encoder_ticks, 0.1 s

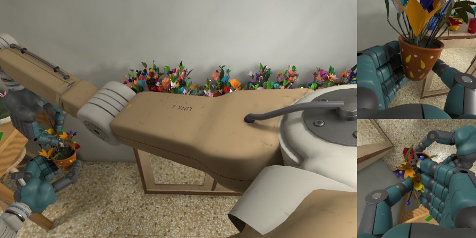R joints 70 -1 40 11 -105 -81, 681 -55 1077, -1 0 -100, -19 98 0, 12, tips 0 -19 179, 43 18 183, 14 18 183, -14 18 183, -43 18 183. L joints 26 0 51 89 -48 -7, 663 -29 923, 55 -81 -19, -82 -57 5, 56, tips 0 44 181, 43 -38 183, 14 -38 183, -14 -38 183, -43 -38 183. Torso joints 652. Camera 82 -56 1554, 51 -50 -70, -69 -72 1
2841,2040,2503,2169,851,1125,12,0,-19,179,43,18,183,14,18,183,-14,18,183,-43,18,183,2342,2043,2633,3066,1506,1973,56,0,44,181,43,-38,183,14,-38,183,-14,-38,183,-43,-38,183,652

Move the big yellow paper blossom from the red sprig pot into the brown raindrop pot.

2840,2039,2500,2168,855,1125,0,0,-17,178,43,18,183,14,17,182,-14,18,183,-43,18,183,2342,2044,2634,3066,1506,1974,41,0,27,178,43,-29,181,14,-29,181,-14,-29,181,-43,-32,182,652
